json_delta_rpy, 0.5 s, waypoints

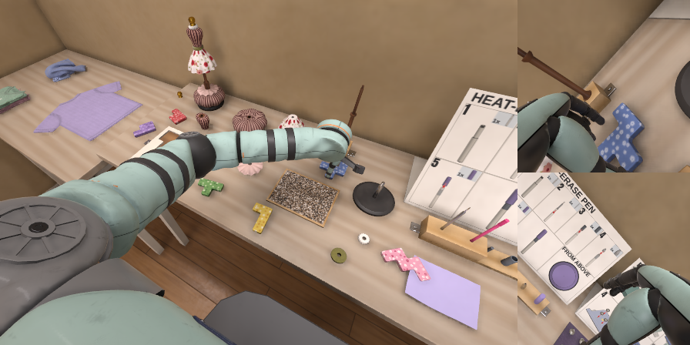R 399 -526 306, 0 0 -100, 100 0 0, 81, tips 13 -10 103, 18 89 104, 3 89 105. L 578 75 36, -1 0 -100, -100 1 1, 44, tips 12 -1 104, 12 -78 105, 5 -36 62. Base. Head 29 48. Camera 99 36 567, 53 33 -78, 48 -87 -4

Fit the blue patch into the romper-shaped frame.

{"right": {"position": {"x": 0.1, "y": 0.1, "z": 0.0}, "thumb": {"thumb_x": 0.0, "thumb_y": 0.1, "thumb_z": 0.0}}, "left": {"position": {"x": 1.4, "y": 1.5, "z": -23.0}, "rotation": {"roll": 0.0, "pitch": -0.1, "yaw": 0.0}, "grip": 0.47, "thumb": {"thumb_x": 0.0, "thumb_y": -5.5, "thumb_z": 0.0}, "index": {"index_x": 0.0, "index_y": 5.5, "index_z": 0.0}, "middle": {"middle_x": 0.0, "middle_y": 0.0, "middle_z": 0.1}}, "base": {"forward": 0.0, "left": -0.1, "turn_left": 0.0}}
